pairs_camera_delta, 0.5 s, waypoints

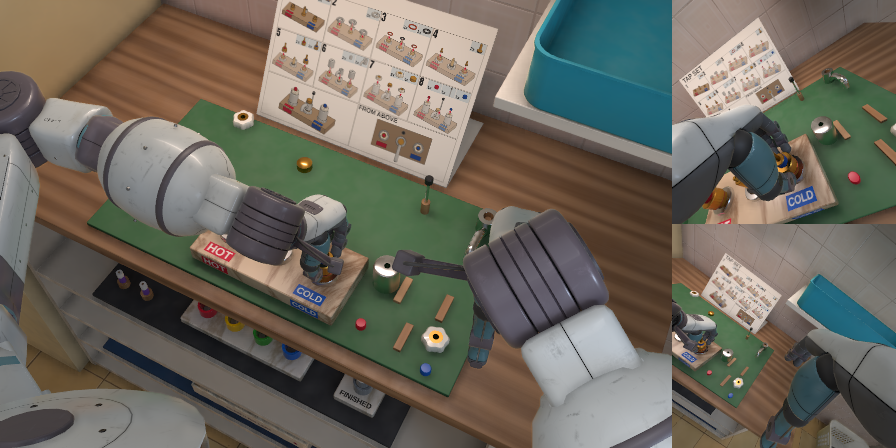R 177 80 783, 1 60 80, 39 -74 54, 119, tips 21 -14 152, 30 130 154, 6 130 155. L -21 57 1154, 1 60 80, -40 73 -55, 33, tips 22 -31 152, 33 -84 154, 9 -85 153. Base. Camera 1043, -1 -60 -80

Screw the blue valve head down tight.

R: position x=+0 y=-1 z=+0 | L: position x=+0 y=-1 z=+1 rotation rx=+0.7 ry=+27.2 rz=+35.7 grip=-20 thumb thumb_x=+1 thumb_y=-22 thumb_z=-5 index index_x=-1 index_y=+10 index_z=-2 middle middle_x=+0 middle_y=+10 middle_z=-3 | base forward=+0 left=+0 turn_left=+0.0
